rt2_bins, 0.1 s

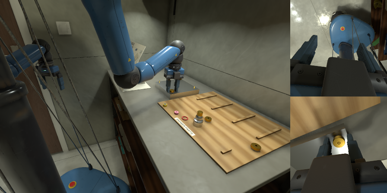R 442 -393 50, 0 0 -100, -50 86 0, 38. L 243 260 46, 0 0 -100, 25 -97 0, 94. Base. Camera -293 -485 377, 84 29 -46, 33 -94 1

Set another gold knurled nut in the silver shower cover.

0 128 128 133 128 128 128 151 128 128 128 128 128 128 0 128 128 128
